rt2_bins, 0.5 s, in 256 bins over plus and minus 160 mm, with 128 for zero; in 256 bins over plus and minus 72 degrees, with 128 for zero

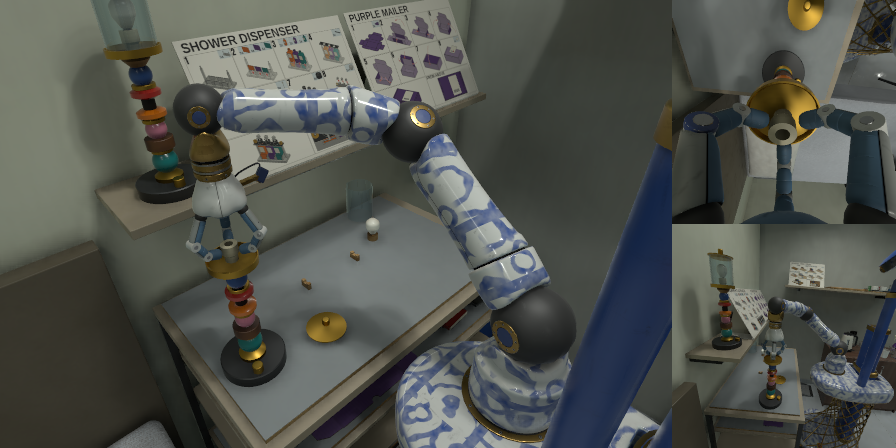R 494 242 300, 0 1 -100, -91 41 1, 36, tips 0 -27 133, 23 13 132, -22 13 132. Base. Camera -98 485 734, 65 -54 -54, -66 -75 -5

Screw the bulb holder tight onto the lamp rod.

0 128 128 128 128 128 209 190 128 128 128 128 128 128 128 128 128 128 128 128
